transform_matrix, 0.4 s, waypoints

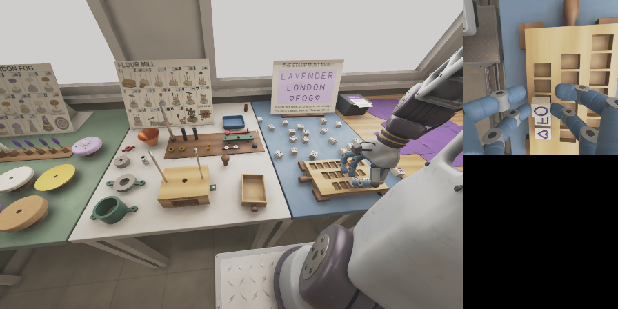R 565 -243 63, -10 14 -98, 99 0 -10, 33, tips 18 -25 131, 18 24 131, -18 20 147, -18 -20 148. Base. Camera 322 182 489, 67 -7 -73, -10 -99 0
matrix: 0.012 0.995 -0.102 0.565 0.990 0.003 0.143 -0.243 0.143 -0.102 -0.984 0.063; gripper: 0.033; thumb: 0.018 -0.025 0.131; index: 0.018 0.024 0.131; middle: -0.018 0.020 0.147; ring: -0.018 -0.020 0.148
base: 0.000 0.000 0.000

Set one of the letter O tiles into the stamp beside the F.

matrix: 0.007 0.995 -0.103 0.567 0.990 0.008 0.140 -0.243 0.140 -0.103 -0.985 0.058; middle: -0.018 0.014 0.146; ring: -0.018 -0.014 0.146
